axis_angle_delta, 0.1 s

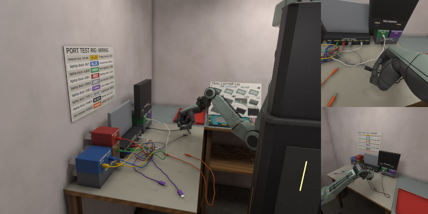R 280 455 89, -41 14 -90, 48 88 -8, 0, tips 22 45 129, 25 64 131, 9 54 76, -13 52 68. Base. Camera -871 313 545, 94 23 -27, 24 -97 1

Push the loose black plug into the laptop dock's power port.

position: 2.9 3.1 3.3; rotation: 0.02 -0.03 -1.00 12.5; thumb: 0.1 0.9 -0.5; index: 0.2 -0.8 -0.5; middle: 0.0 0.0 0.0; ring: 0.0 0.0 0.0
base: 0.0 0.0 0.0
